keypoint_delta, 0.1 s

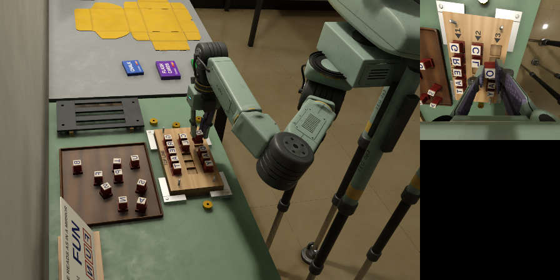R 75 782 984, -1 100 0, 93 1 36, 20. Base. Camera 879, 9 63 77, 99 -14 0

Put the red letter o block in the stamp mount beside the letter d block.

R507516504509500506496499494 B500500500
